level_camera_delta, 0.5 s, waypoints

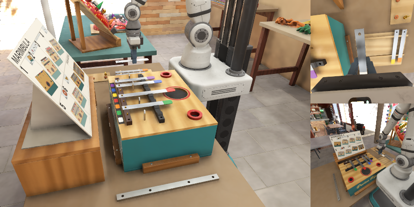R -99 425 1073, -1 100 1, -24 -1 97, 23. Base. Camera 609, 1 53 85, 100 -1 0

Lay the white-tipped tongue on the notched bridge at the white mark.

R543445307499499500477 B500500500
